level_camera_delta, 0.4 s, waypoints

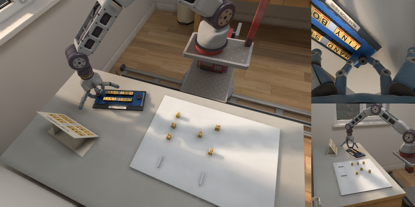R -342 707 560, 1 100 1, -81 1 -59, 126, tips 19 -99 131, 18 103 128, -18 18 150, -18 -19 150. Camera 758, -7 82 57, 100 8 0

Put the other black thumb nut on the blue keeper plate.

R482500497500611501500t500500499i500500500m500490497r500511497
